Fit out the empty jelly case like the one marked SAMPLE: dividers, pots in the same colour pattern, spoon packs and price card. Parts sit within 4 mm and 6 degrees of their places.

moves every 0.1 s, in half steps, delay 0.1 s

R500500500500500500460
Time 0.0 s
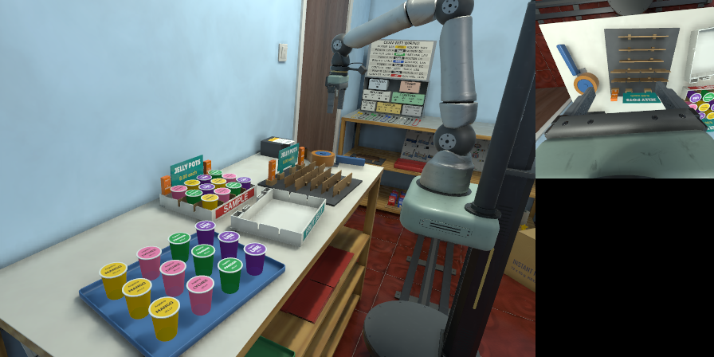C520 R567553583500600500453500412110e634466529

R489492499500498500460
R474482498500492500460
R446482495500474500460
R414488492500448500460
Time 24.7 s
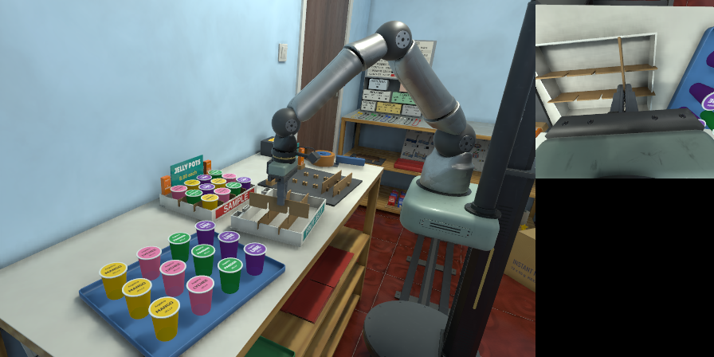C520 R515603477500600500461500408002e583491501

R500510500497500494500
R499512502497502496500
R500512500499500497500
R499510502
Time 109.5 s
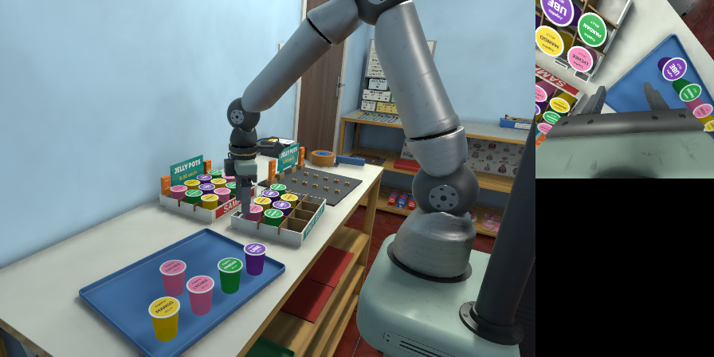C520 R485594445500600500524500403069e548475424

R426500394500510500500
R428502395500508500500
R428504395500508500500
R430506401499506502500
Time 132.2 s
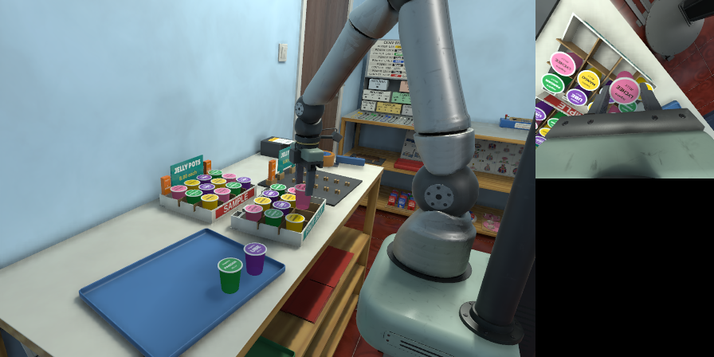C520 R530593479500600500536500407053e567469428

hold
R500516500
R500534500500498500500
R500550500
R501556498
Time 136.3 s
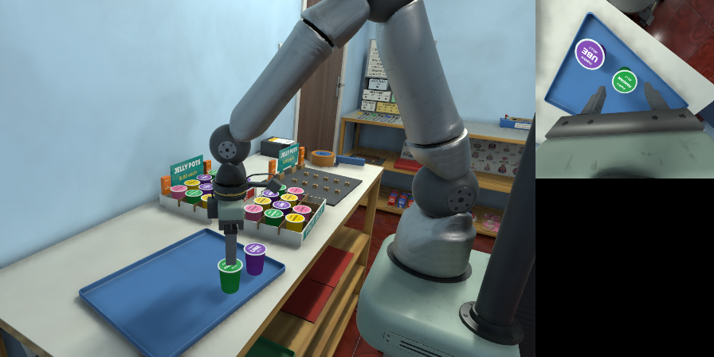C520 R485601408500600500514500401069e546475405

R500536500
R500538500
R500532500
R500524500
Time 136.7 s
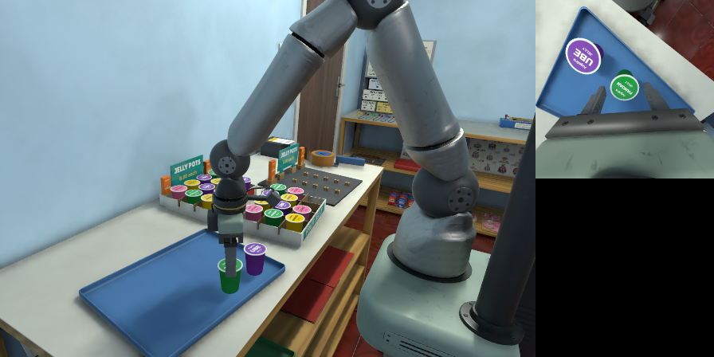C520 R485609408500600500514500401069e540478405

R500512500
R500504500
hold
hold
R500500500500500500471
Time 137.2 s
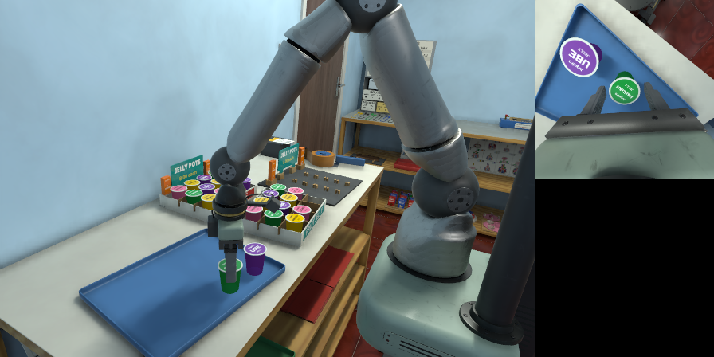C520 R485611408500600500514500401069e539479405

hold
hold
hold
R500496500
R500482500
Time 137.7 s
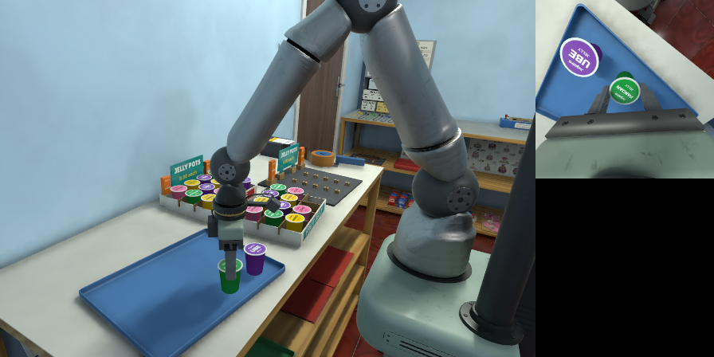C520 R485611408500600500514500401053e539479405

R500466500
R501446503
R504430509
R516416526
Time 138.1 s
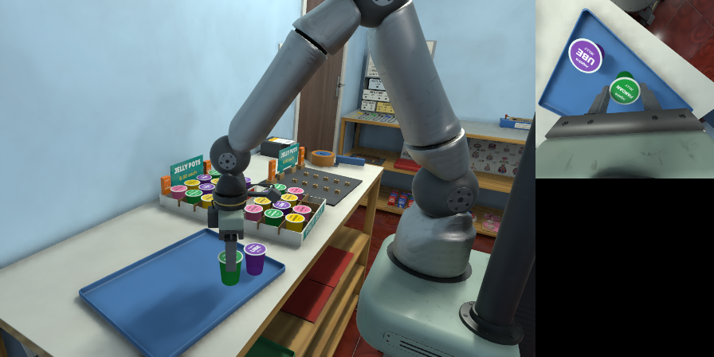C520 R486602408500600500514500401053e547474406

R529414549
R546442576498496499500
R557478595498492499500
R561496604500490500500
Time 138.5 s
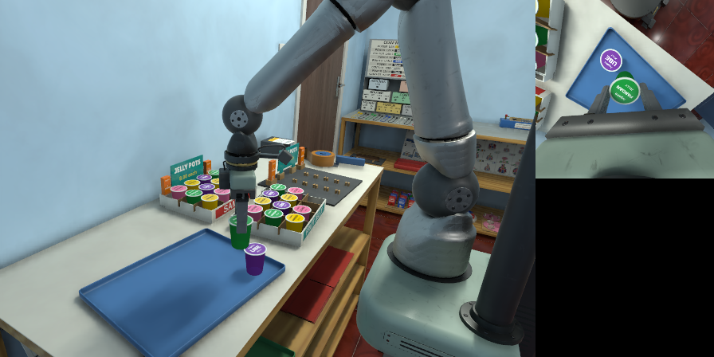C520 R493587421500600499516499401053e562469411

R563498605503490499500
R563500605501492498500
R563502605500490500500
R563500605502490501500
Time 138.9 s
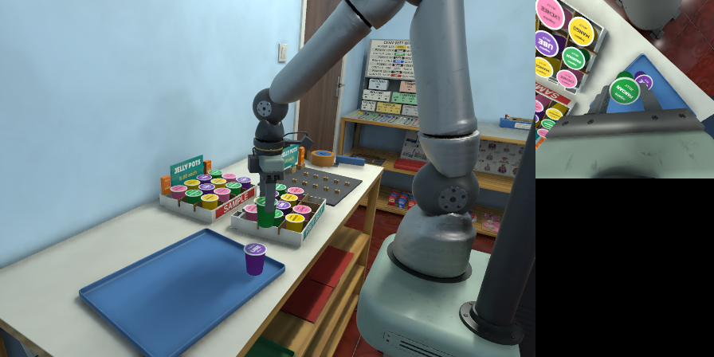C520 R507587444500600499523499403053e568467416

R564498603503490499500
R563500605501490498500
R561500604500490500500
R563500605500492500500
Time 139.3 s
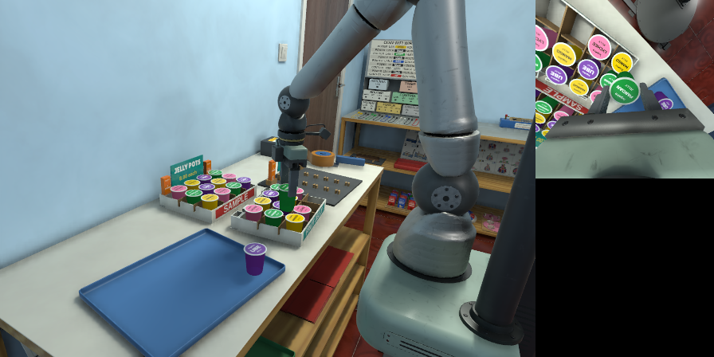C520 R521587467500600500531500405053e569468422

R561500604501492498500
R555508594501492498500
R547516579502494501500e478514538
R529526549
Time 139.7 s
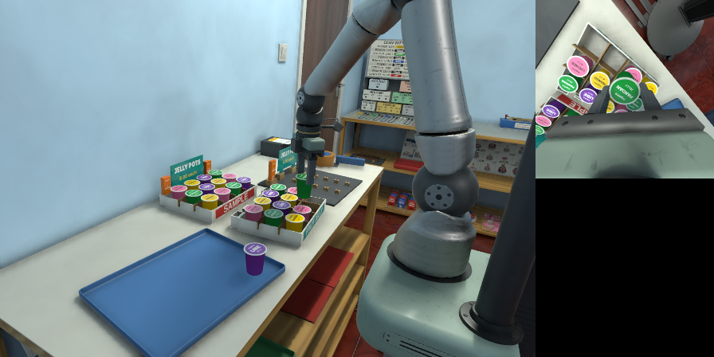C520 R534588489500600499536499407053e566470431

R510532519
R503522504
hold
hold
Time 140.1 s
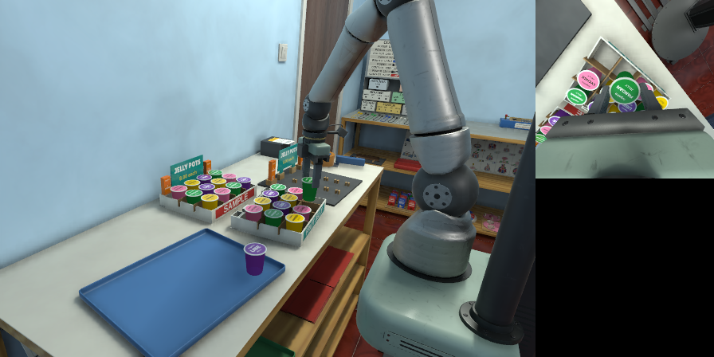C520 R536593493500600500537500407053e563472434

hold
R498514499
R500532500
R500550500
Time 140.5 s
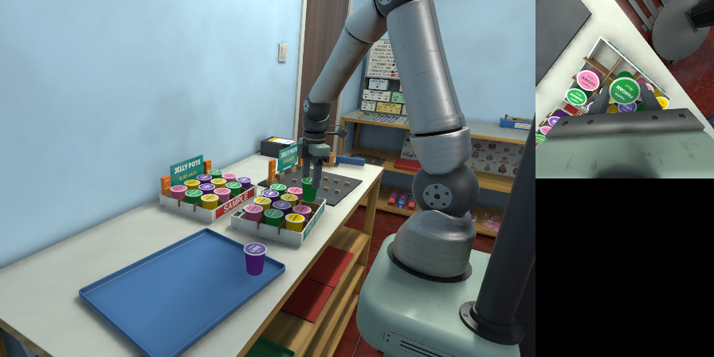C520 R536595493500600500537500407053e562473436

R500556500
R500550500
R500538500500500500500
R500528500
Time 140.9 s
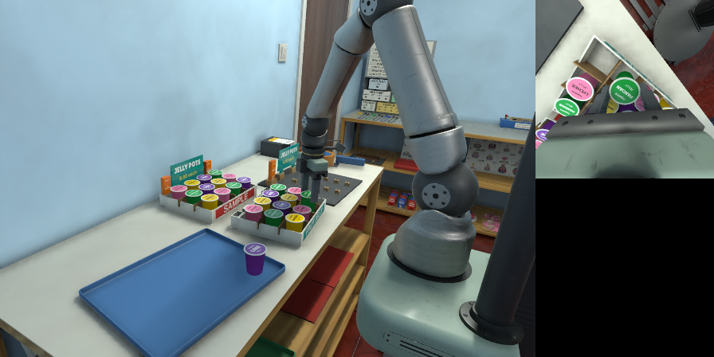C520 R536607493500600500537500407053e557477442

R500520500
R500510500
hold
hold
